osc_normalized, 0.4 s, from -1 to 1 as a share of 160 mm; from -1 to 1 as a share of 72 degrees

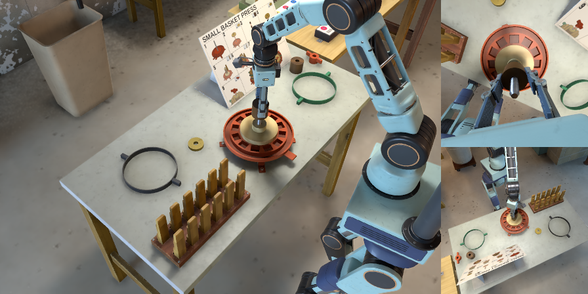R 484 -139 189, 0 0 -100, 55 -83 0, 52. Base. Camera 77 817 1176, 33 -56 -76, -87 -50 -1

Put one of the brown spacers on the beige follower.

[-0.004, -0.001, -0.245, 0.000, 0.000, 0.000, 0.39, 0.000, 0.000, 0.000]
